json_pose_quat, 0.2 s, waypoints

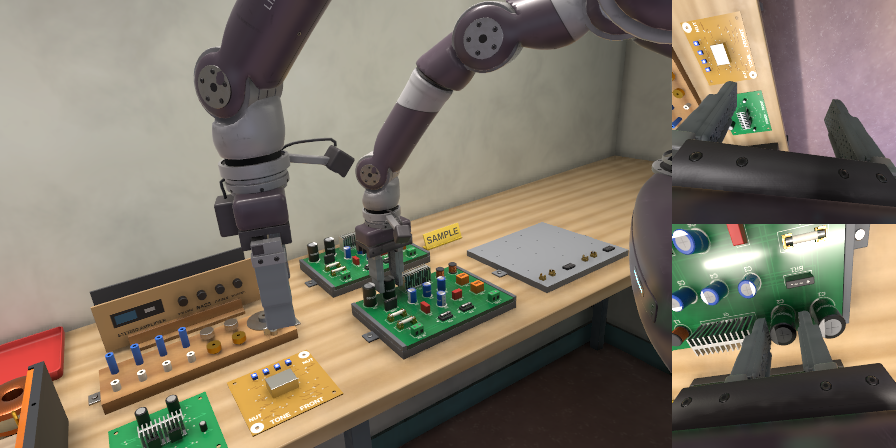R 528 -192 43, 0 0 -100, 57 82 0, 31. L 496 178 234, -1 0 -100, -59 81 0, 94. Base. Camera 205 538 482, 47 -81 -36, -88 -46 -11
{"right": {"position": [0.528, -0.192, 0.043], "rotation": [0.001, -0.296, -0.955, 0.000], "gripper": 0.031}, "left": {"position": [0.496, 0.178, 0.234], "rotation": [0.003, 0.308, -0.951, 0.000], "gripper": 0.094}, "base": [0.000, 0.000, 0.000]}

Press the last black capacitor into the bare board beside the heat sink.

{"right": {"position": [0.527, -0.191, 0.056], "rotation": [0.000, -0.296, -0.955, 0.000], "gripper": 0.038}, "left": {"position": [0.494, 0.178, 0.235], "rotation": [0.002, 0.308, -0.951, 0.000]}}
